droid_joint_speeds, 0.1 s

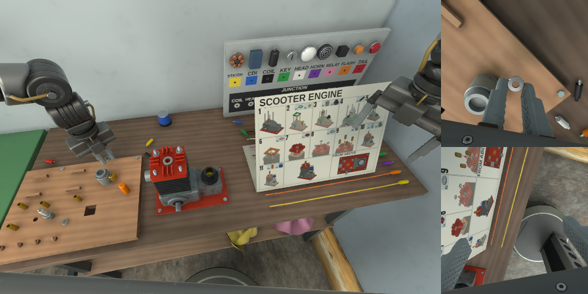R joints 140 46 -131 125 -70 25 -150, 429 -341 266, 0 0 -100, -76 -65 0, 110. L joints 100 52 -119 105 -67 0 6, 486 392 59, 1 0 -100, 70 -72 0, 18. Torso joints 743. Base. Camera 125 4 607, 61 3 -79, 5 -100 0

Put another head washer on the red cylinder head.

[0.00, 0.00, 0.00, -0.01, 0.00, 0.01, -0.01, 0.00, 0.56, -0.14, -0.06, 0.53, -0.16, 0.27, 0.75, 0.87, -0.003, -0.001, 0.000, -0.01]
